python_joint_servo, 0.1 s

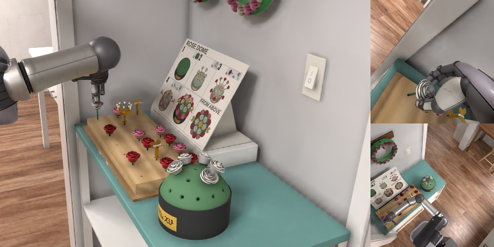R joints 103 1 69 90 -85 -33 14, 418 230 957, 0 0 -100, 25 97 0, 35, tips 13 12 104, 20 60 105, 5 61 105, -8 34 53. Torso joints 800. Base. Camera 35 -1230 1503, 42 82 -39, 89 -45 3
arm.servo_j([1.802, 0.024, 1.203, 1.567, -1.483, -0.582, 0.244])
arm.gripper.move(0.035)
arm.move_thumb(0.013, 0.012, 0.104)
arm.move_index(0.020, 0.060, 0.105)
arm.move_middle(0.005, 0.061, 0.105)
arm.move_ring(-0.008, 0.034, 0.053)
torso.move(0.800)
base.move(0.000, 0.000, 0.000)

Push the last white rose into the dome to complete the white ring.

arm.servo_j([1.847, 0.042, 1.264, 1.572, -1.418, -0.647, 0.210])
arm.gripper.move(0.021)
arm.move_thumb(0.013, 0.024, 0.103)
arm.move_index(0.020, 0.054, 0.105)
arm.move_middle(0.005, 0.054, 0.103)
arm.move_ring(-0.008, 0.034, 0.052)
